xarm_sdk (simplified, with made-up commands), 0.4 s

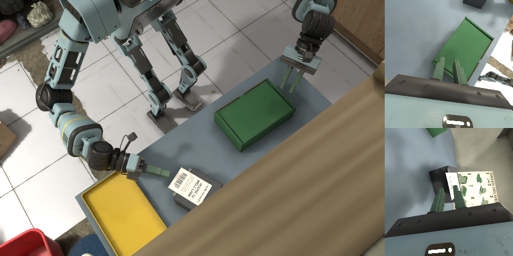R 560 -384 863, 78 56 -27, 27 7 96, 22. L 626 84 937, 18 -58 -79, -95 -30 1, 21. Base. Camera 891 -486 1914, -34 23 -91, 66 75 -6
right.set_servo_cartesian([560.2, -384.2, 863.4, 105.4, -5.5, 124.1])
right.set_gripper_position(167)
left.set_servo_cartesian([626.1, 83.9, 937.2, 179.5, -37.6, -72.2])
left.set_gripper_position(164)
base.move(0.0, 0.0, 0.0)

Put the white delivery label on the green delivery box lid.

right.set_servo_cartesian([585.4, -374.8, 855.9, 101.5, -4.5, 125.5])
left.set_servo_cartesian([626.1, 84.3, 936.9, 179.5, -37.7, -72.2])
base.move(0.1, 0.1, 0.0)
